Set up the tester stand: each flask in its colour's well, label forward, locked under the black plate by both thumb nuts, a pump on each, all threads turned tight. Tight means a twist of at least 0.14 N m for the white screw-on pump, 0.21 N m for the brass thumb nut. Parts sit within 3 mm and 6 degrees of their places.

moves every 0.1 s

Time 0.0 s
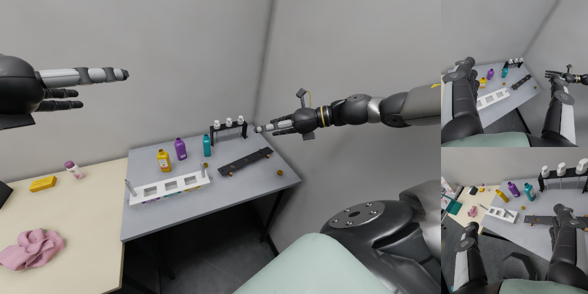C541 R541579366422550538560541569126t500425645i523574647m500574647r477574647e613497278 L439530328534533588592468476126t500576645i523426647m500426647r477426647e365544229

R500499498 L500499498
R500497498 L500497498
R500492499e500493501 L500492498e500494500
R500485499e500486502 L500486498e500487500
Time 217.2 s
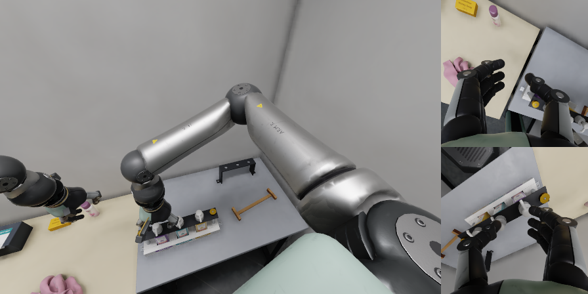C541 R450643315486599508401485505049t500466645i523534647m500533647r477533646e518545345 L382636325483593532579494561035t500528644i523475647m500475646r477475646e372535239

R529484485507484507500t500488500i500511500m500511500r500512500
R516491490504490504500t500488500i500511500m500512500r500512500
R506497496t500491500
Ri500505500
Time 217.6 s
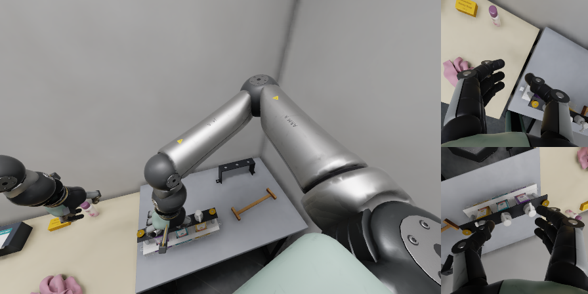C541 R458639311477597511403478487072t500455645i523545647m500544647r477545647e525543347 L382636325483593532579494561035t500528644i523475647m500475646r477475646e371535239

hold
hold
hold
hold
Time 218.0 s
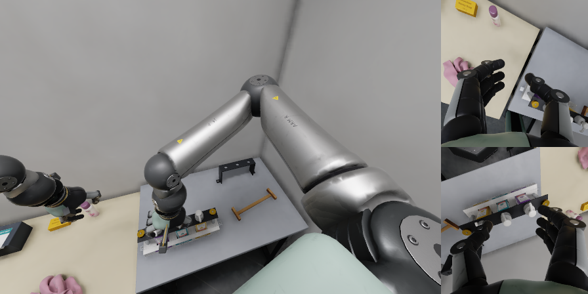C541 R458639311477597511403479488079t500451645i523548647m500547647r477548647e525543347 L382636325483593532579494561035t500528644i523475647m500475646r477475646e371535239

hold
hold
hold
hold
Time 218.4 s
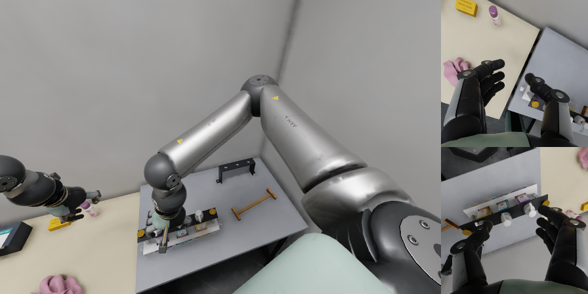C541 R458639311477597511403479488079t500451645i523548647m500547647r477548647e525543347 L382636325483593532579494561035t500528644i523475647m500475646r477475646e371535239

hold
hold
hold
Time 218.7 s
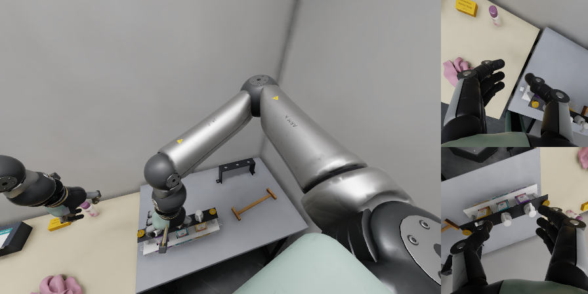C541 R458639311477597511403479488079t500451645i523548647m500547647r477548647e525543347 L382636325483593532579494561035t500528644i523475647m500475646r477475646e371535239

R501499499
done
